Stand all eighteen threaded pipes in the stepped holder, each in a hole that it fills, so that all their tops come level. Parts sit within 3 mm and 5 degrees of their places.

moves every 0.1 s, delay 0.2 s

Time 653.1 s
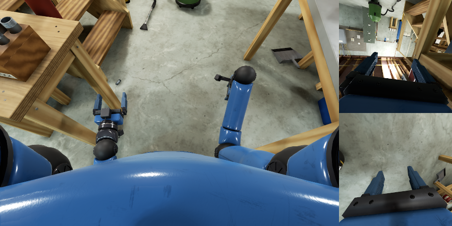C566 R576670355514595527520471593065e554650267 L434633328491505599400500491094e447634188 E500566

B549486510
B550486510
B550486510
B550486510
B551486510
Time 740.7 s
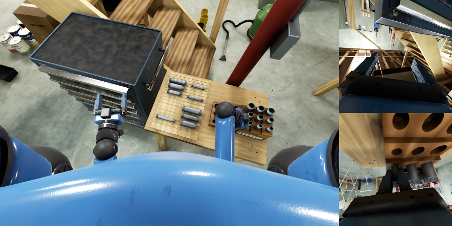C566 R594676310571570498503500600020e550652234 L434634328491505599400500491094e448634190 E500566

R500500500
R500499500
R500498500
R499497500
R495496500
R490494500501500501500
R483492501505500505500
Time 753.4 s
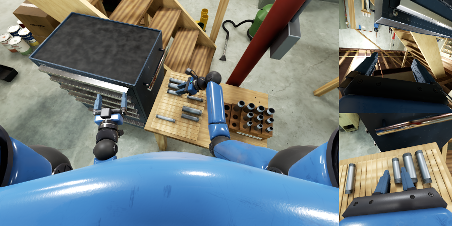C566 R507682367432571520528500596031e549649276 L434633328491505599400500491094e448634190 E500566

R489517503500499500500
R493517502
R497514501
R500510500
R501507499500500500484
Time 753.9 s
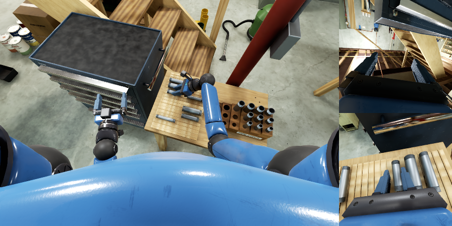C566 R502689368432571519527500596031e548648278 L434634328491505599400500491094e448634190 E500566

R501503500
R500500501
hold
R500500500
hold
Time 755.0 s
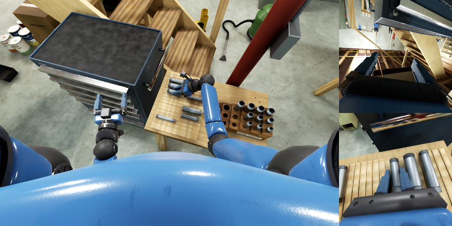C566 R502689369432571519527500596026e548648278 L434634328491505599400500491094e448634190 E500566

R541476477501497477500
R548481473502496475500
R550486472502496474500
R551489472501496474500
R551490472501496475500
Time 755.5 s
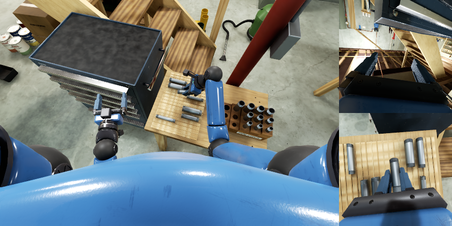C566 R517677360457588519521489597026e548650272 L434633328491505599400500491094e448634190 E500566

R552492471501496474500
R552493471501496474500
R552494471501496474500
R553495471502496474500
R554496471502496474500
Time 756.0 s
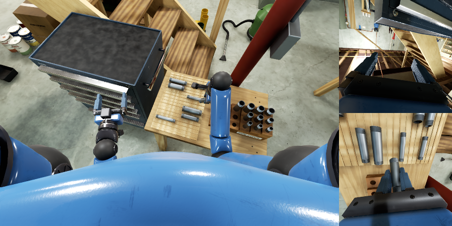C566 R548671343506597522504478597026e549652261 L434633328491505599400500491094e448634190 E500566

R553497472502497474500
R548499474502497474500
R542500477501496474500
R531502484501497479500
R519503490501498485500
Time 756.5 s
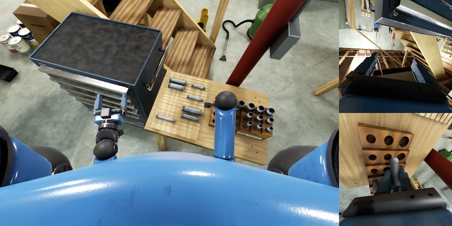C566 R576670328548583527486476596026e550653239 L434633328491505599400500491094e448634190 E500566

R510502495500498491500
R504502498
hold
hold
hold
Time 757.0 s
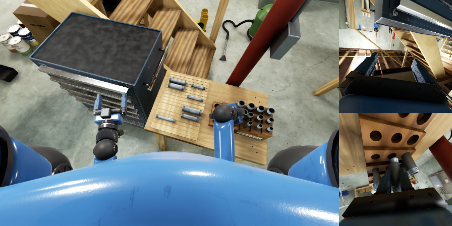C566 R587671323565569531477480595026e551652228 L434633328491505599400500491094e448634190 E500566

R500500500
R499503500501500500500
R499505500
R500505499
R500505499
R500505499
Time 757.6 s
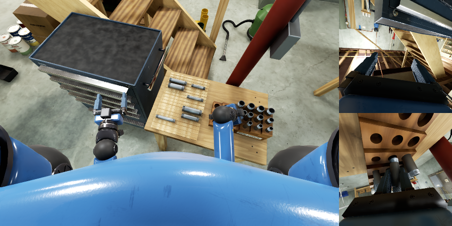C566 R586673323565569531477479595026e551651228 L434633328491505599400500491094e448634190 E500566

R500505499
R500504499
R500504500498500500500
R499504501495501500500
R499504501493501499500
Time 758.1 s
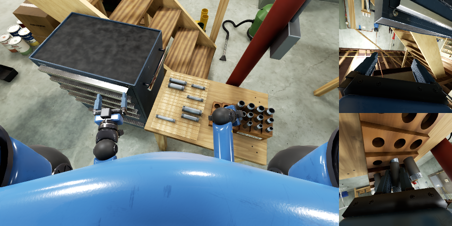C566 R587676323565569531477479595026e551651226 L434633328491505599400500491094e448634190 E500566

R499503501492500498500
R499503502492500498500
R499503502493500499500
R499503502494500499500
R499504502495500499500
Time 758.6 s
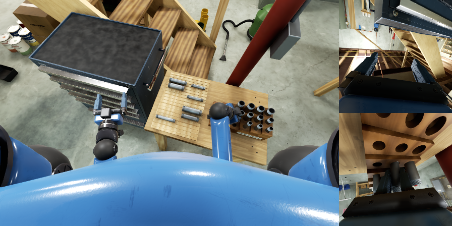C566 R586678324567571521477492597026e551652233 L434634328491505599400500491094e448634190 E500566

R499504502496500499500
hold
R500502500
hold
hold
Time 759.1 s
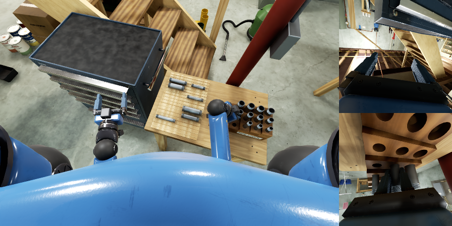C566 R586679325569571516477500597026e551653238 L434634328491505599400500491094e448634190 E500566

R500502500500500501510
R500501500500500501509
R500500500
R500499500
R500498500500500500500
R500497500
R497493499
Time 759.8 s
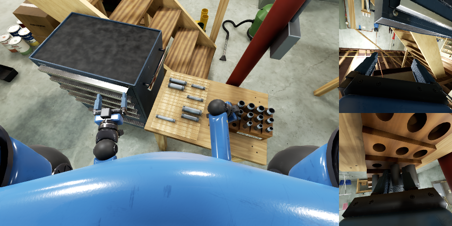C566 R586679325568571516477500597035e550653237 L434633328491505599400500491094e448634190 E500566

R493488499501500501500
R487482499504501505500
R483477501508503510500
R477474508511504514500
R471474516513505518495
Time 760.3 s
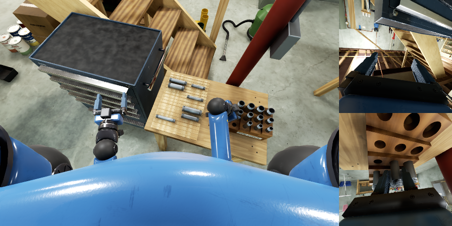C566 R583674324566573518478496597035e551653238 L434633328491505599400500491094e448634190 E500566

R470483526512504520500
R472494535511503521500
R475503539509502521500
R478508540507501521500
R480511540504501522500
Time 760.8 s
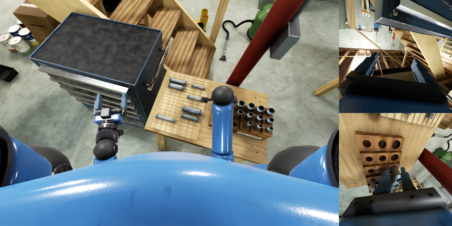C566 R568663336541586531491470595030e550653249 L434633328491505599400500491094e448634190 E500566

R481513539502501523500
R482516539499501523500
R483518539496501523500
R484519539494502524500
R485519538492502524500
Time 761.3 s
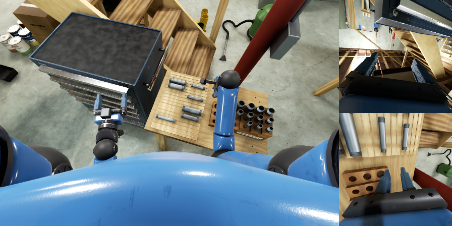C566 R556670357504594535508465593030e551651266 L434633328491505599400500491094e448634190 E500566

R487518533489503524500
R489516528488505524500
R493513520490505519500
R495510511493503514500
R497506505497502507500
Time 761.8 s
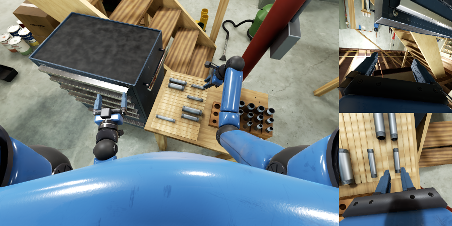C566 R548679375467592521523487596030e557643288 L434633328491505599400500491094e448634190 E500566

R499502502
R500501500500500500500
hold
hold
R493503501500501500500
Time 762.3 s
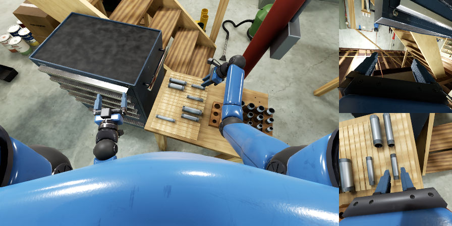C566 R546683380452587514528500596030e559640294 L434633328491505599400500491094e448634190 E500566

R487507502
R486513502500501500500
R489518501
R493518501
R497516500
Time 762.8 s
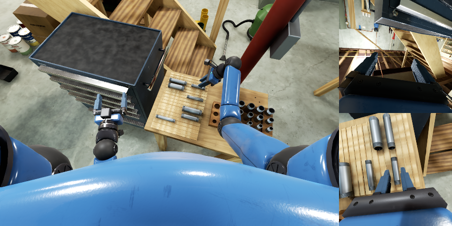C566 R542686380452587515530500596030e557640293 L434633328491505599400500491094e448634190 E500566

R500511500
R501506500
R500502500
hold
R500500500500501500483
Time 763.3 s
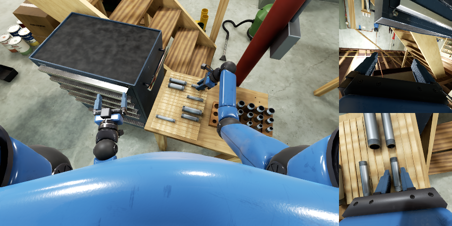C566 R540694381452587515530500595030e557641293 L434633328491505599400500491094e448634190 E500566

hold
hold
hold
hold
hold
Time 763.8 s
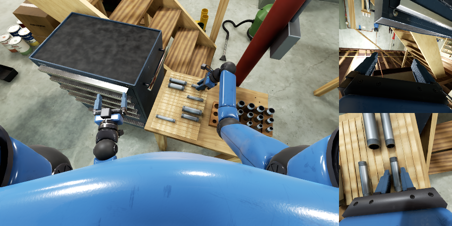C566 R540694381453587515531500595030e557641293 L434633328491505599400500491094e448634190 E500566

hold
hold
R500493499500500500490
R500485498500499499500
R503478495501499494500
R506474488501498487500
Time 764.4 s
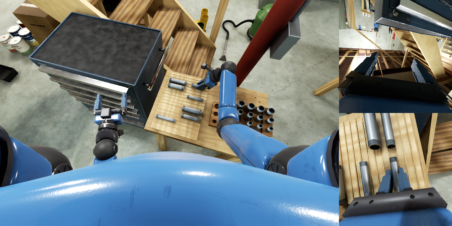C566 R540692380453587515531500595020e557641292 L434633328491505599400500491094e448634190 E500566

R513473477501497481500
R519476466501496477500
R522481460501496475500
R524485458500496475500
R526488457500496475500
